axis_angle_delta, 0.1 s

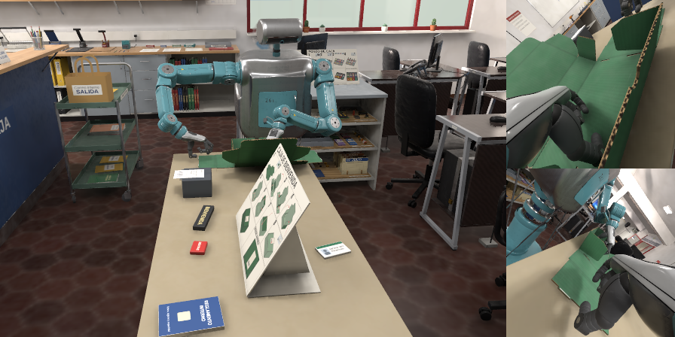R 377 -406 23, 11 21 -97, 4 98 21, 27, tips 16 18 107, 16 76 108, 6 43 74. L 389 -88 -1, -1 0 -100, -84 55 0, 28, tips 16 -17 107, 16 -77 107, 6 -43 74. Base. Camera 2173 -489 715, -91 16 -39, 18 98 0

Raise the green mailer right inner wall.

right position: 0.1 0.0 -0.2; rotation: -0.29 -0.91 -0.29 0.1; gripper: 2.7; thumb: 0.0 0.0 0.0; index: 0.0 0.1 0.0; middle: 0.0 0.0 0.0
left position: -0.1 0.2 -1.0; rotation: 0.68 0.74 -0.02 1.7; gripper: 3.2; thumb: 0.0 0.0 0.0; index: -0.2 -0.8 0.4; middle: 0.0 0.0 0.0
base: 0.0 0.0 0.0
